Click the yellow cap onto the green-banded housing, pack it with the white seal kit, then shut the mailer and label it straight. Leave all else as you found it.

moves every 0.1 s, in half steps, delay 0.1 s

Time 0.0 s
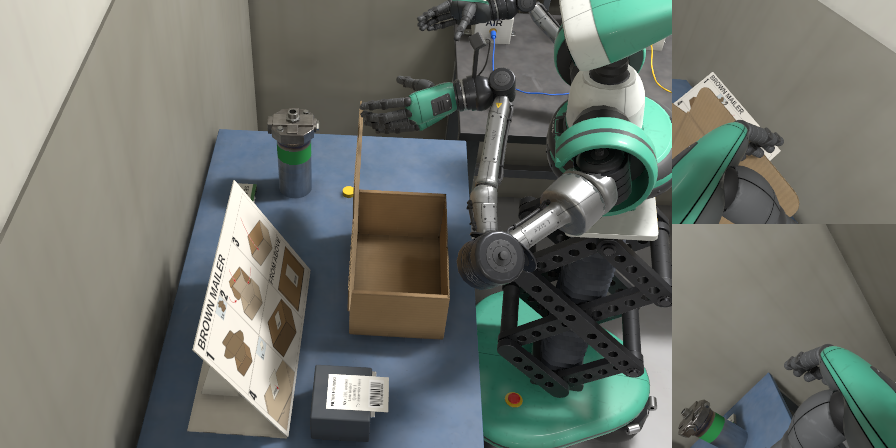C546 R564796699430527434433505574096t515488623i521606624m504606625r487607622l472604602e676834682 L523754576425529559562500579096t515512623i521394624m504394625r487393622l472396602e567785496

hold
Rm500498500
Ri498500500m500481499r500489501l500498501
Ri496500500m500456485r500458494l502476507
Ri495500500m502445462r502437467l506446496
Rm502459456r503449447l507439468
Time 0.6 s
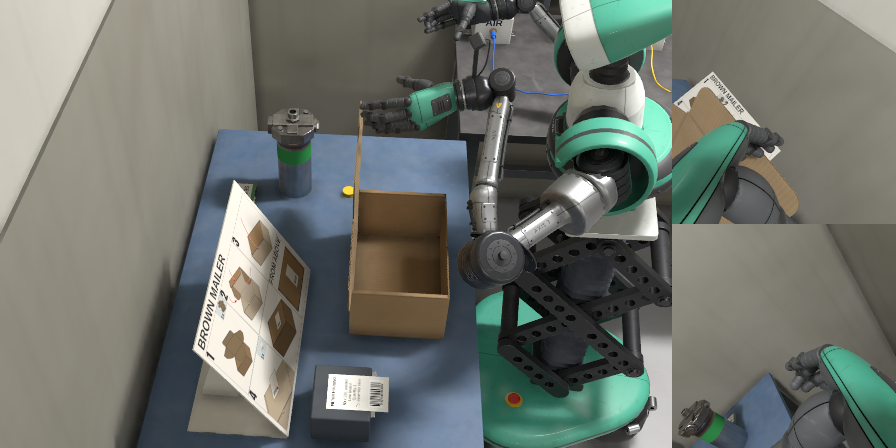C546 R564796699430527434433505574086t515488623i518605624m504572617r487577620l473589608e676834682 L523754576425529559562500579096t515512623i521394624m504394625r487393622l472396602e567785496

Ri498500500m502482469r502476457l505461455
Rl501489465
Rm500499494r500500496l500501484
Rm500500495r500500498l500501494
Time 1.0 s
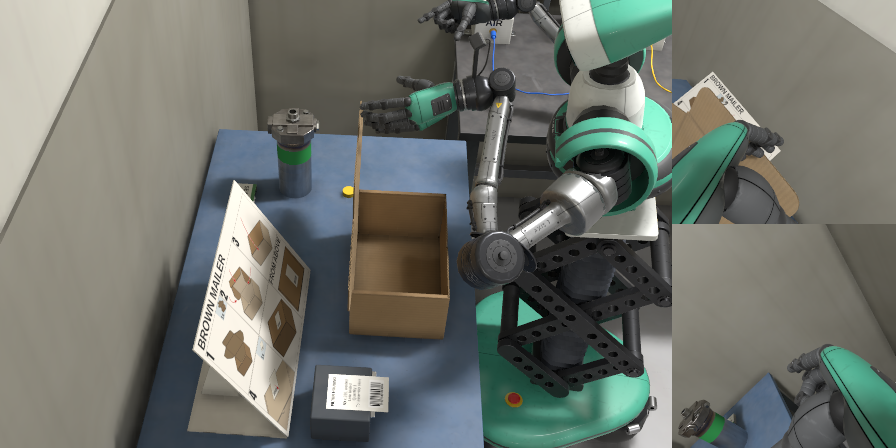C546 R564796699430527434433506574072t515488623i516605624m506544579r490539571l478538564e676834682 L523754576425529559562500579096t515512623i521394624m504394625r487393622l472396602e567785496

Rr500501496l501500497 B499503501
Rr500501496 B496510505
Rr500500498 B493520509
Rr500500499 B490530513
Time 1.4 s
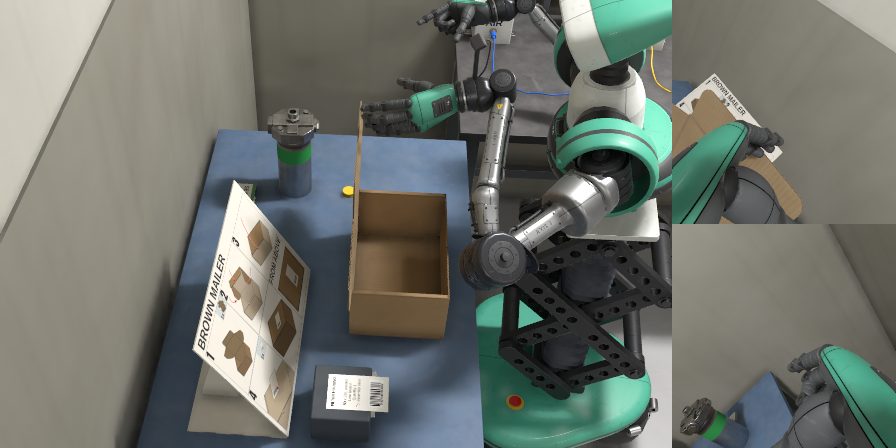C546 R564797696431527433432506573072t515488623i516605624m506544574r490540567l479539560e676834680 L524754574424529558561500579096t515512623i521394624m504394625r487393622l472396602e568785494

B487537516
B484542518
B484545520
B484545520
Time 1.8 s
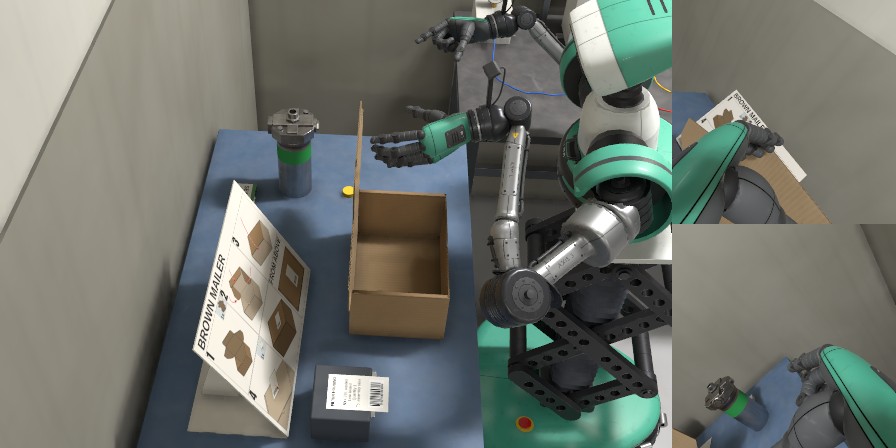C546 R561796674434527430428506570072t515488623i516605624m506544574r490540567l479539560e674834666 L528754549421529555557500582096t515512623i521394624m504394625r487393622l472396602e575785475

B485542519
B486537516
B489530513
B493521509
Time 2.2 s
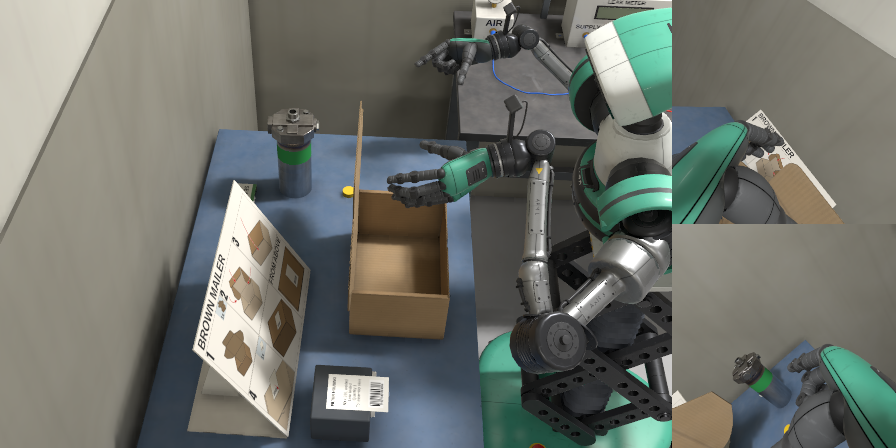C546 R560796651438527427425505566072t515488623i516605624m506544574r490540567l479539560e673834649 L533754524419529550553500585096t515512623i521394624m504394625r487393622l472396602e585785452

B497511505
hold
hold
hold
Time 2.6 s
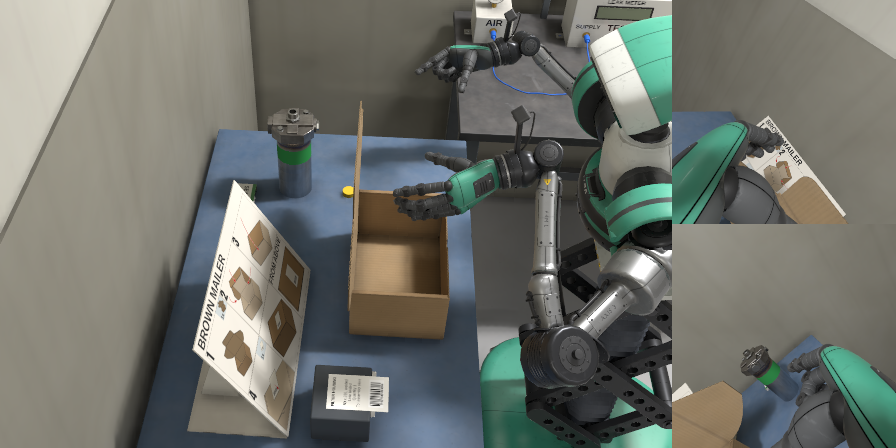C546 R560796646439527426424506565072t515488623i516605624m506544574r490540567l479539560e673834643 L534754519418529549552500586096t515512623i521394624m504394625r487393622l472396602e588785445

hold
hold
hold
hold
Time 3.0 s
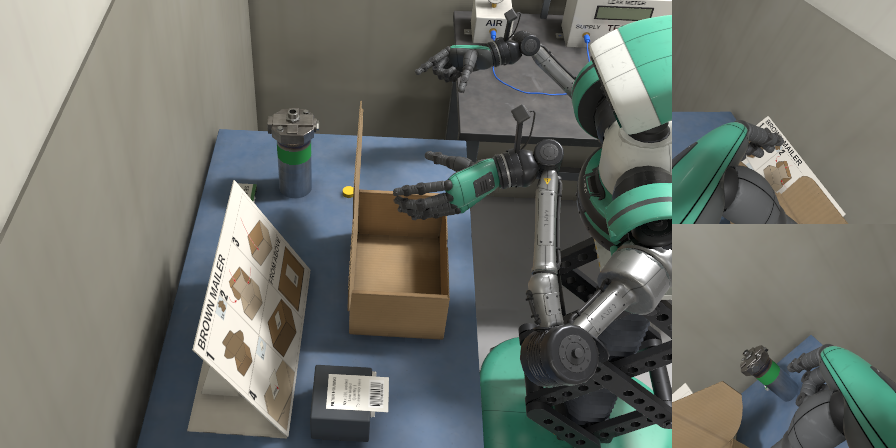C546 R560796646439527426424505565072t515488623i516605624m506544574r490540567l479539560e673834643 L534754519418529549552500586096t515512623i521394624m504394625r487393622l472396602e588785445

hold
hold
hold
R475528493507500494500t500504501i500497501 L492510470497500488500t500497501i500503501m500504500r500504500l500503502
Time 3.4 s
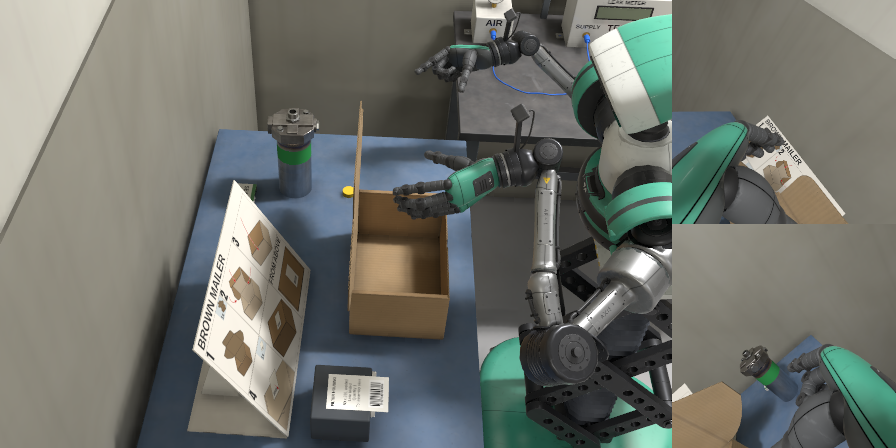C546 R560796646439527426424506565072t515488623i516605624m506544574r490540567l479539560e673834643 L534754519418529549552500586096t515512623i521394624m504394625r487393622l472396602e588785445

R449558487515502487500t500509501i500491501 L483520442491502476500t500491501i500509501m500509500r500510500l500507504
R438572482518504484500t500511501i500489501 L480526429488500473500t500488501i500511501m500512500r500512500l500509505
R438572481521506483500t500513500i500488500 L482528428490498473500t500489500i500512500m500512500r500512500l501509504
R439570479524512482500t500506501i500494501r500501499l500500499 L483526431490498473500t500489500i500511500m500512500r500512500l501510504e550486463
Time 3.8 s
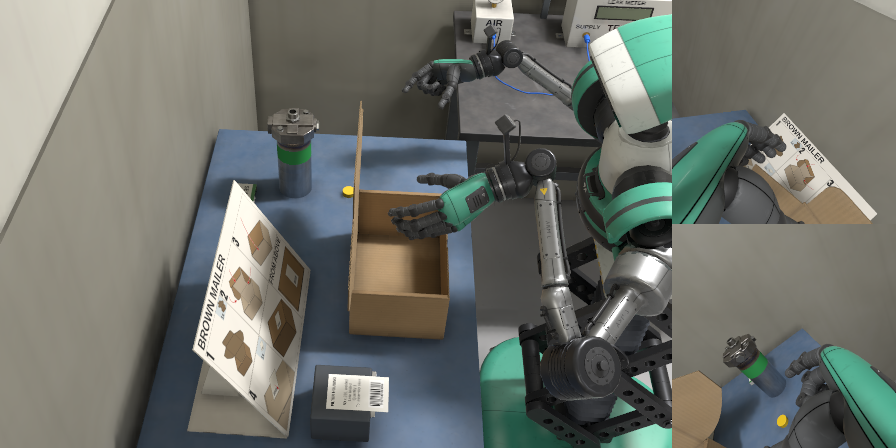C546 R550809644441539430425506566056t515498624i516595625m506544574r490540567l479539560e670832647 L531759508424545547551497586082t515502625i521405626m504404625r488404622l472404606e595785439

R443570476524518480500t500520500i500480500m500500498r500500497l500500498 L485526432490498473500t500488500i500511500m500512500r500512500l500509502e547482469
R444568474525520479500t500504500i500496500m501500500r500500499l500501500 L485526432488498477500t500487500i500511500m500512500r500512500l500511501e549484470
R442568473525520479500t500514499i500487499m500500499r500500499l500500499 L486530430490500484500t500488500i500511500m500512500r500512500l500511500
R443568476524516482500t500493500i500509500m500500501r500500501l500500501 L490532430489500495500t500489500i500512500m500512500r500512500l500511500
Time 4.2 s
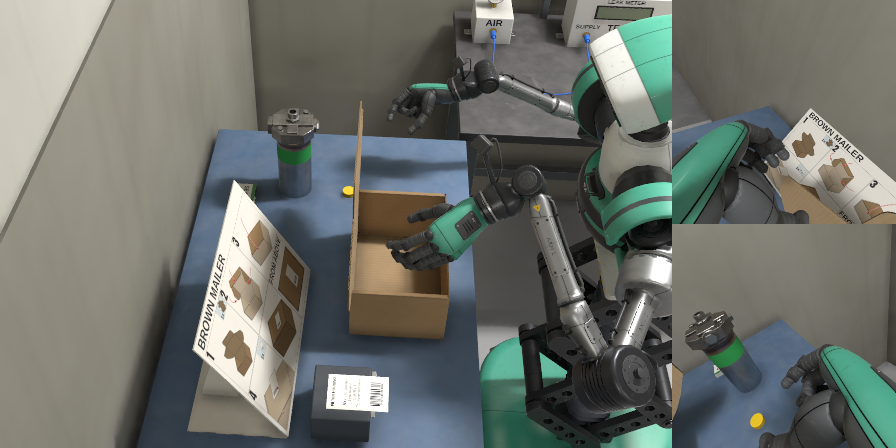C546 R537824639441559445434503575036t515511625i515582626m506544573r490540565l479539559e661832651 L528766493433561543550494587053t515487624i521419626m504419625r488419622l473417609e606782432

R446568478520514485500t500493500 L496534437490500502500t500491500i500505500m500505500r500505500l500505500
R448566479511510490500 L502520461492500503500t500498500i500506500m500505500r500504500l500504500
R450564479 Lt500497500r500502500l500503500
R454566481503504499500 L500500500t500498499m500502499
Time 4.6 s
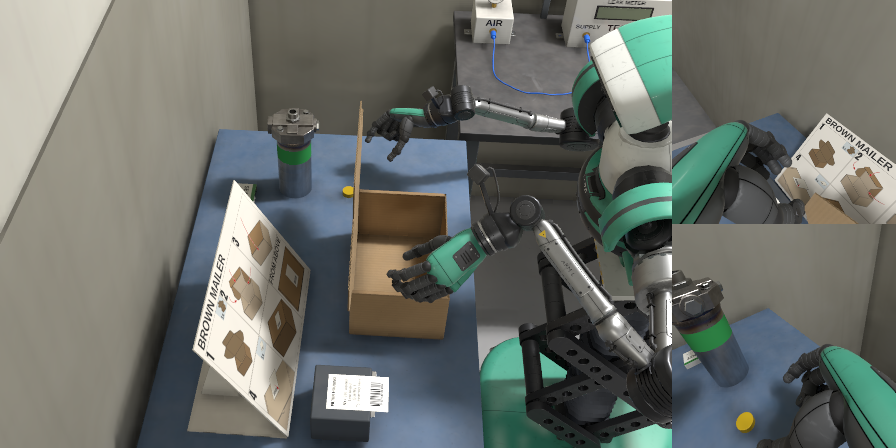C546 R526839635443570458441500581046t515506625i515589626m506544574r490540566l478539559e649835649 L527772482433563539550499587035t515479624i521428626m504428625r488428622l473425609e623774425

R458562481 Lt501489498i500506499m500503499
R475538487 L500500500t500499500i500501500m500501500
R492512494 Li500499500m500500501
hold
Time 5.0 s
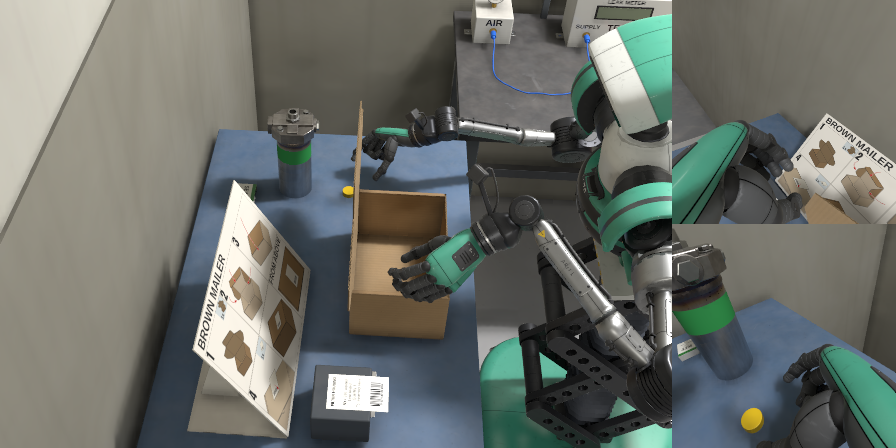C546 R519849631442571459442500581047t515505625i515589626m506544574r490540566l478539559e643839643 L527772482433563539550499587028t515475624i521432625m504431625r488429622l473427609e624774425

R502500501
hold
hold
R480516486t500504500i500496500
R461532474t500510500i500490500
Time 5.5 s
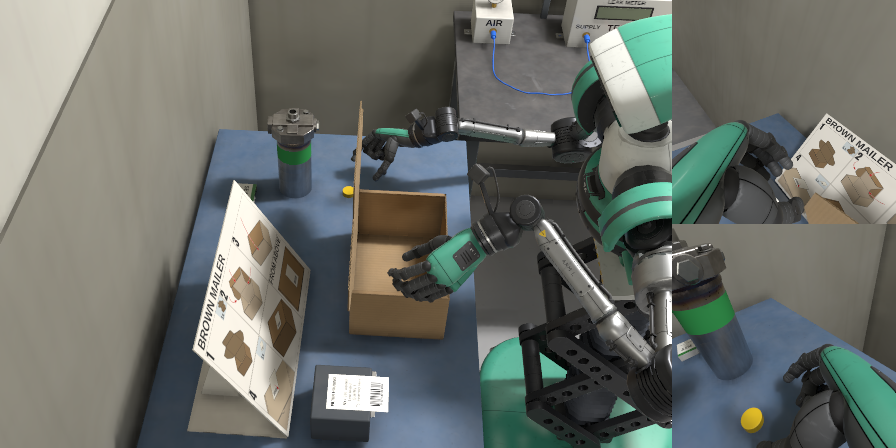C546 R519849631442571459442500581047t515505625i515589626m506544574r490540566l478539559e643839642 L527772482433563539550499587031t515476624i521430625m504430626r488429622l473427609e624774425

R457538469t500511500i500489500
R463536474t500503500i500497500
R475532482t501516498i501485498m500500498r500501498l501500498
R485526489500502500500t500501500i500498500m500500501r500501500l501500500
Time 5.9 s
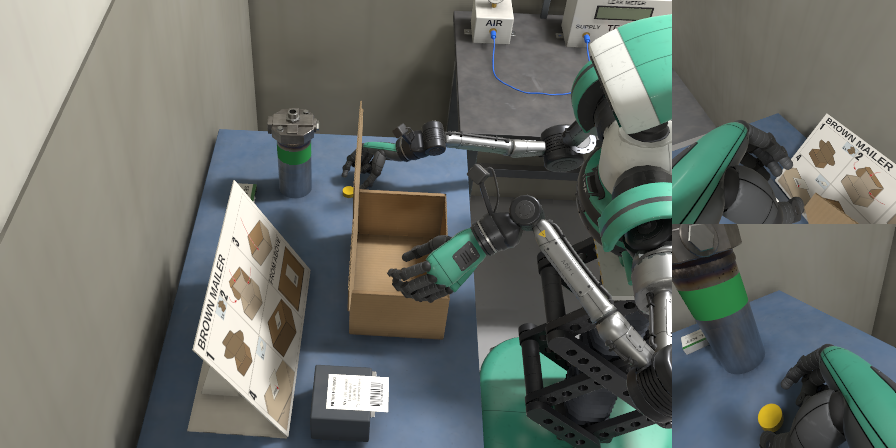C546 R511857626443571459442500581032t515514625i515579626m506544574r490540566l478539559e636841637 L527772482433563539550499587031t515476624i521430625m504430626r488429622l473427609e624774425

R492514494t500501500i500497500m500500501r500500501
Ri499506500l500500501
hold
hold
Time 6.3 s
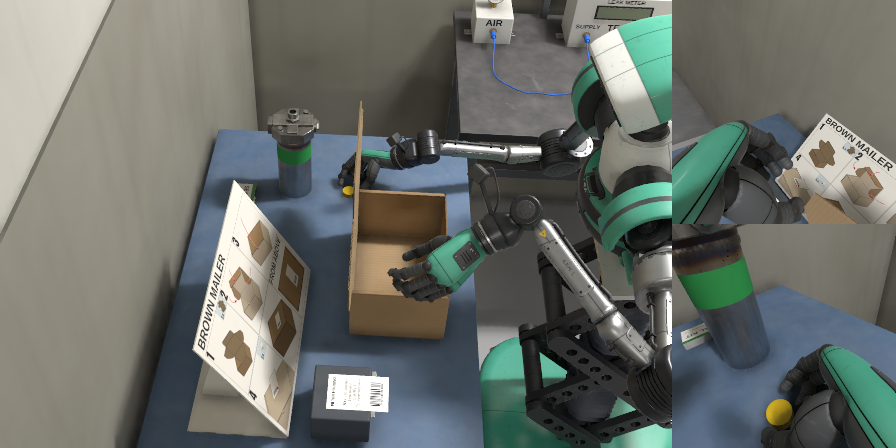C546 R508860624442571459442500582027t515517625i516575625m506544574r490540566l479539559e635842634 L527772482433563539550499587031t515476624i521430625m504430626r488429622l473427609e624774425

R502500501
R502504501e501498507
R500508500
R500510500
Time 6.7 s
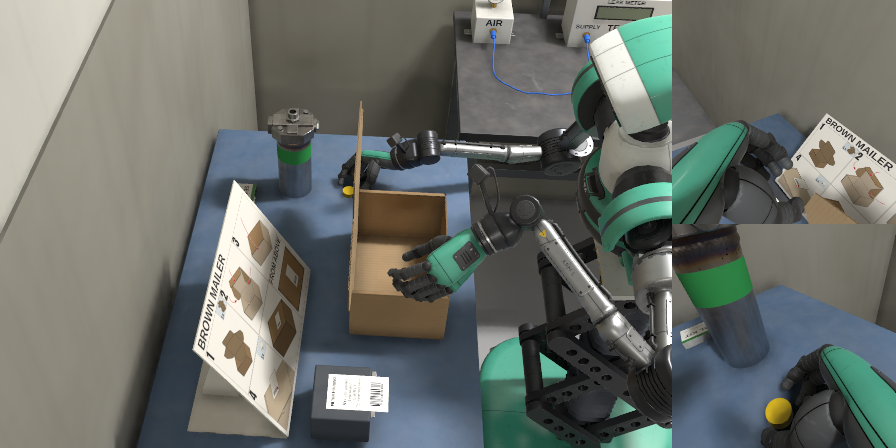C546 R509861624442571459442500582029t515517625i515578625m506544574r490540566l479539560e635841635 L527772482433563539550499587031t515476624i521430625m504430626r488429622l473427609e624774425

R500510500
R500500500t499499500
Rt498499500
hold
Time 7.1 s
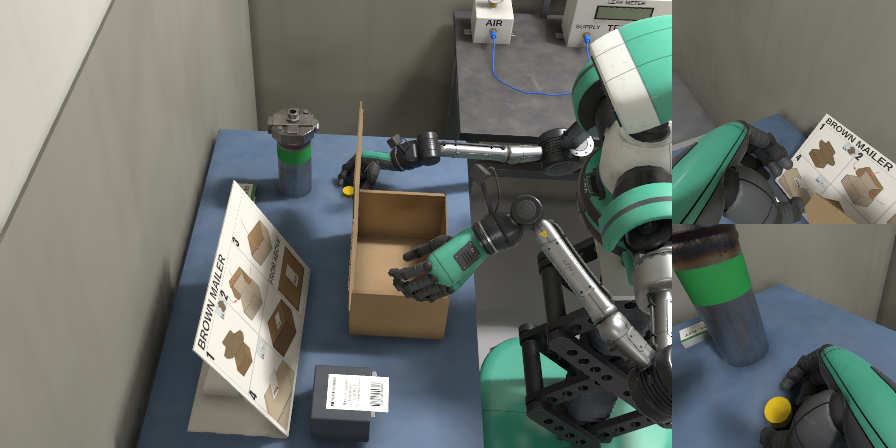C546 R509861624442571459442500582029t516517625i515578625m506544574r490540566l479539560e635841635 L527772482433563539550499587031t515476624i521430625m504430626r488429622l473427609e624774425

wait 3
R500502500t498502500i500499501
R500504500t499503499i500498500
Rt500508499i501494500m500500498r500500498l500500499
Rt500512498i501489498m500500497r500500497l501500497
Rt500511498i501489498m500500497
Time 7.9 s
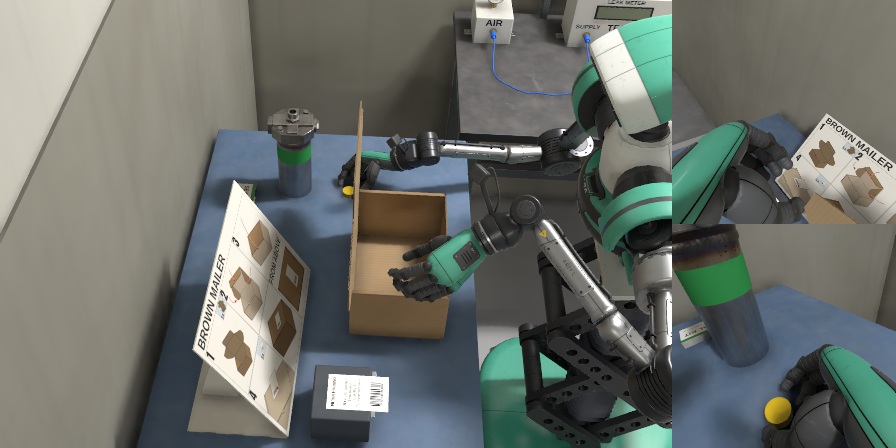C546 R509861624442571459442500582023t516521624i516575625m506544573r490540565l479539559e635842635 L527772482433563539550499587031t515476624i521430625m504430626r488429622l473427609e624774425

Rt499509498i500491498m500500497r500500497l501501497
Rt499507499i500493499m500500497r500500497l501500497
Rm500500497r500500497
Rt499507499i500493499m500500497r500500497l500500498
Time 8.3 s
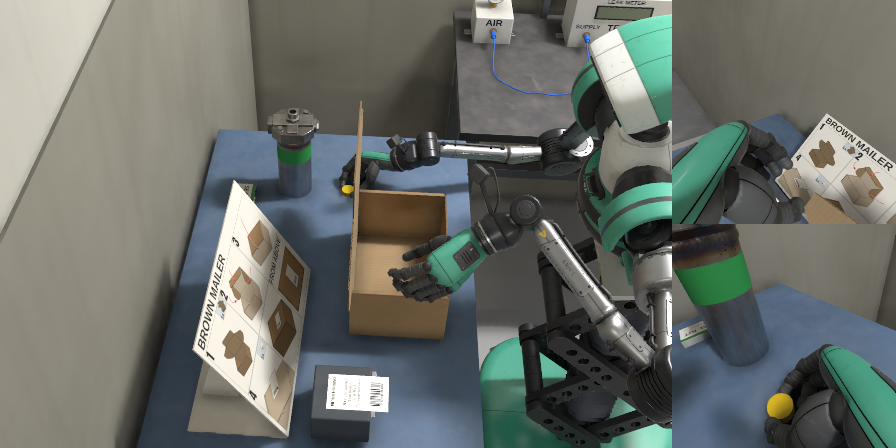C546 R509862624442571459442500582014t516527623i516568624m506544569r490540561l479539555e635842635 L527772482433563539550499587031t515476624i521430625m504430626r488429622l473427609e624774425

Rt500508499i501492499m500500497r500500497l500500498
R502500501m500500497
R505490502t500509498i501491498m500500497r500501498l500501498
R508476506
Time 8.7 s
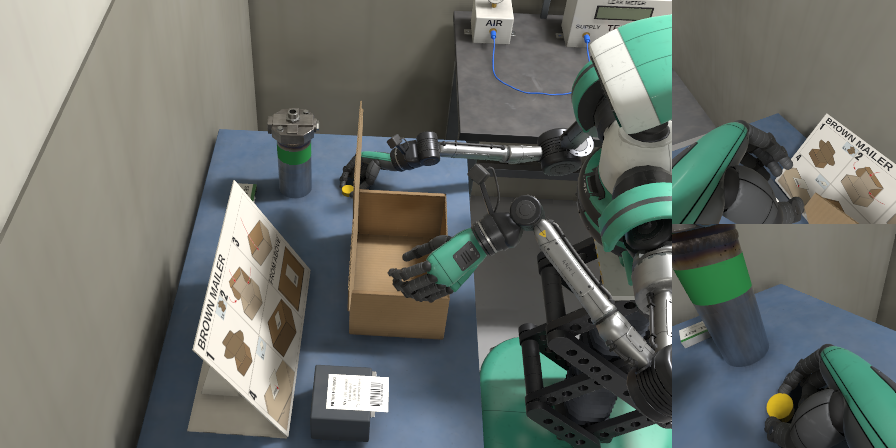C546 R509862624442571459442500582013t516528624i516568625m506544566r490540558l479539553e635842635 L527772482433563539550499587031t515476624i521430625m504430626r488429622l473427609e624774425

R518462513t500506499i500493499m500501498
R528456520t500503500i500497500m500501499r499502499l500501500
R529450524m500500501r499502500l500501501
R519444526t500505499i501495499l500500501
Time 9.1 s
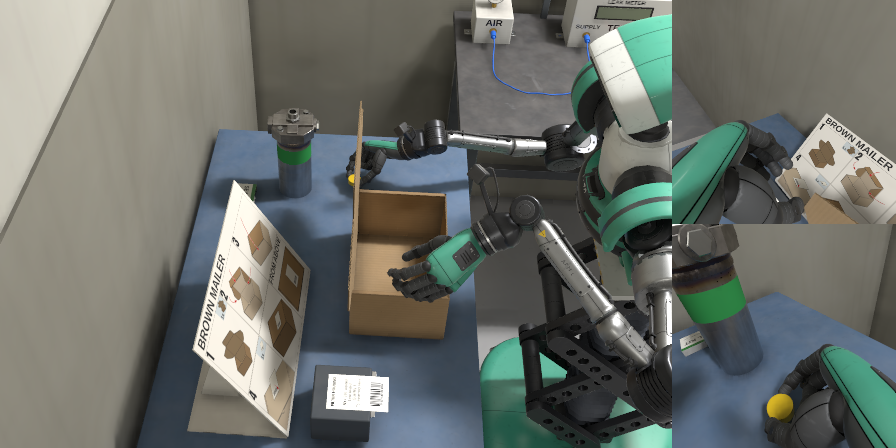C546 R513854628442571460443500582015t516527624i515568625m506545564r490542557l478541552e638841638 L527772482433563539550499587031t515476624i521430625m504430626r488429622l473427609e624774425

R503438523t500506499i501494499
R492434518t500504499i500496499m500500501r500500501e475480526
R482432516501498498500m500500501
R477432516502498496500l501500501
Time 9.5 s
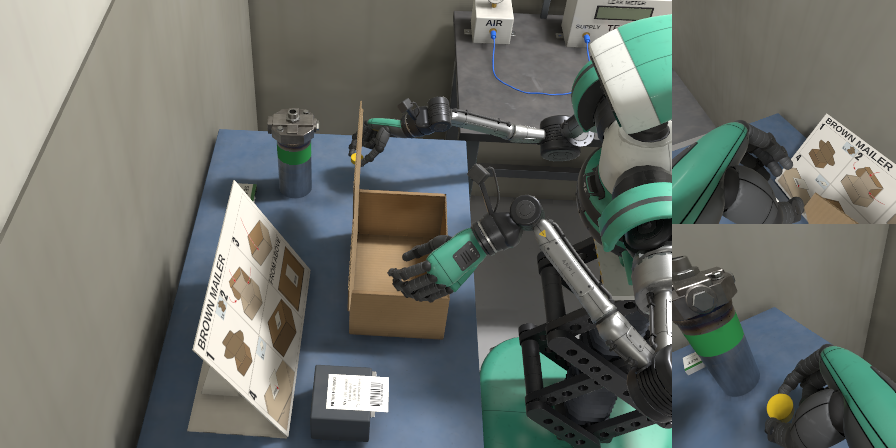C546 R513840632442571459442500582014t516527624i515568625m506544565r490542558l478541553e636838643 L527772482433563539550499587031t515476624i521430625m504430626r488429622l473427609e624774425

R474426519502500496500m500500501r500500501
R471420520504500495500
R471416520504500495500
R474416519
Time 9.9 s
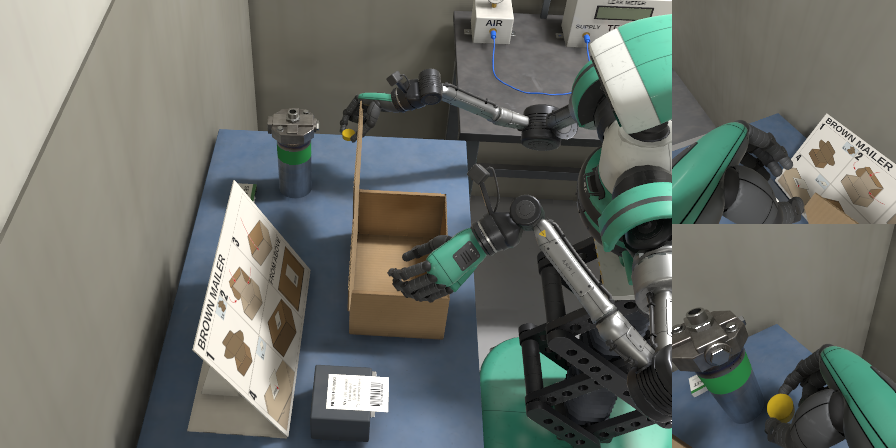C546 R508824636445573461442500582014t516527624i515568625m506544566r490542559l479541554e625832646 L527772482433563539550499587031t515476624i521430625m504430626r488429622l473427609e624774425

R470418517501500498500
R465420515
R456424510
R448430507
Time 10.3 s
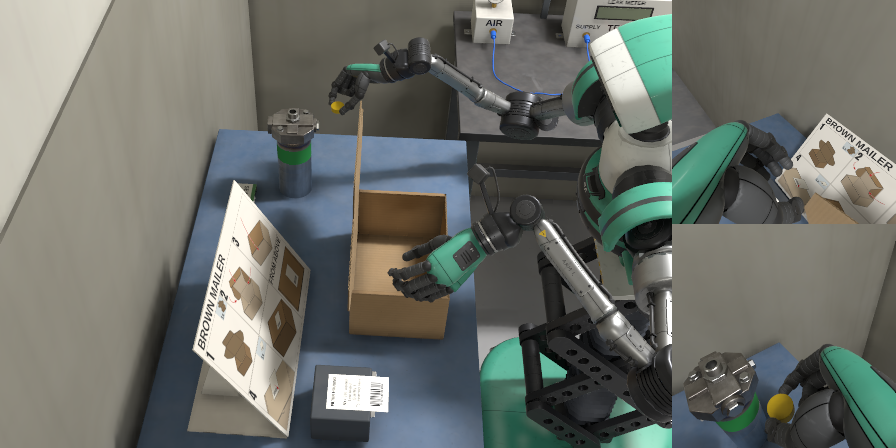C546 R501807639446574461442501581014t516527624i515568625m506544566r490542559l479541554e612824647 L527772482433563539550499587031t515476624i521430625m504430626r488429622l473427609e624774425

R442434502
R442442498t501505499i501495499
R461464498t501506499i501494499r500500499
R486486498t501507498i501492498m500501498r500500498l500500499
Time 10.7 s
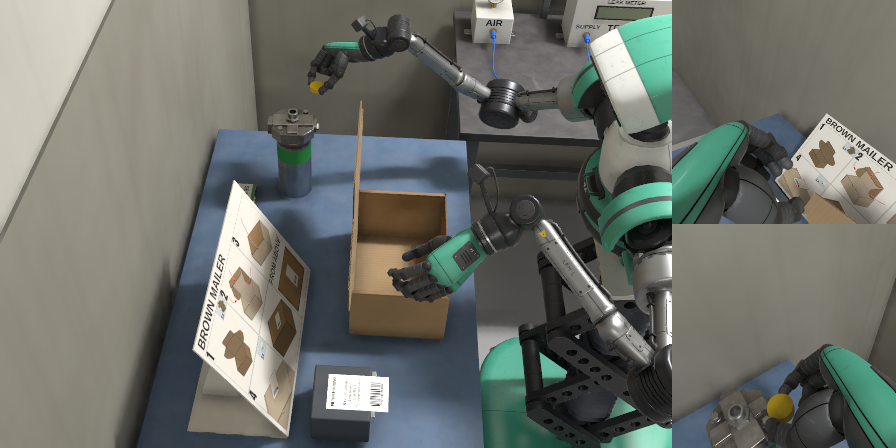C546 R489794640446574461442501581014t516527624i515568625m506544566r490542559l479541554e598813644 L527772482433563539550499587031t515476624i521430625m504430626r488429622l473427609e624774425

Rt500506499i501494499l500501498
Rt500503499i500496499m500500499l500500499
R499502497m500499501r500500501
R480512482l500499501e492496494
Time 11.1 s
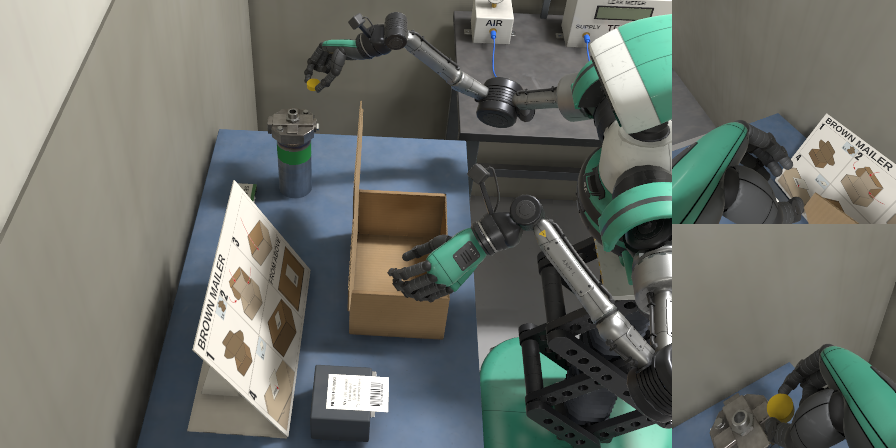C546 R488794640446574461442501581015t516527624i515568625m506545565r490542558l478541552e596811644 L527772482433563539550499587031t515476624i521430625m504430626r488429622l473427609e624774425

R461522465m500500502
R454524457
R455524460t500505499i501495499
R468526470t500507499i501494499m500500499l501501500
